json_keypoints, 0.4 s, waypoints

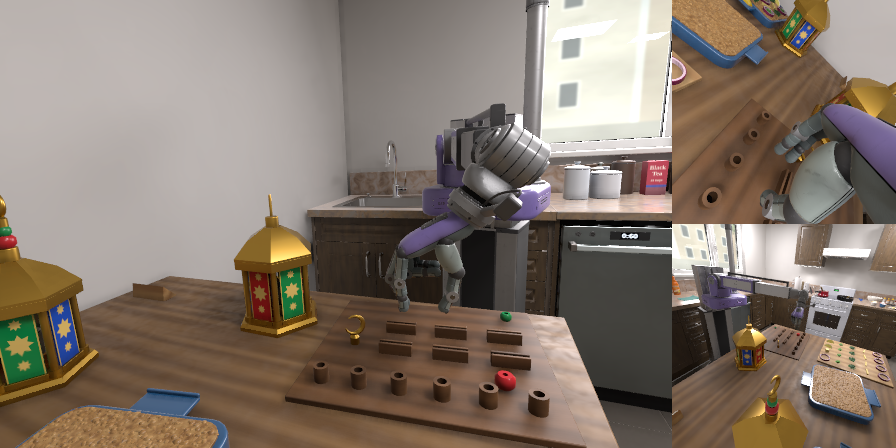R 778 196 987, 0 -1 -100, 36 -93 1, 40, tips 15 20 122, 23 75 123, 6 75 123, -8 31 78, -18 32 70. Base. Camera 1231 412 1200, -76 -62 -19, -62 78 -6
{"arm": {"points": [777.3, 196.8, 1107.1, 767.0, 224.0, 986.9, 788.7, 168.1, 987.3], "thumb": [14.8, 20.2, 121.9], "index": [23.3, 75.3, 123.4], "middle": [6.3, 75.2, 122.9], "ring": [-8.4, 31.4, 78.4], "little": [-18.0, 32.4, 70.1]}, "base": [0.0, 0.0, 0.000]}

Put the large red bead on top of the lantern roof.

{"arm": {"points": [725.7, 297.5, 1035.6, 717.9, 326.6, 915.7, 733.3, 268.9, 915.5], "thumb": [14.7, 20.5, 121.9], "index": [23.3, 75.2, 123.4], "middle": [6.4, 75.1, 122.9], "ring": [-8.7, 30.6, 77.4], "little": [-17.9, 32.7, 70.6]}, "base": [0.0, 0.1, 0.000]}
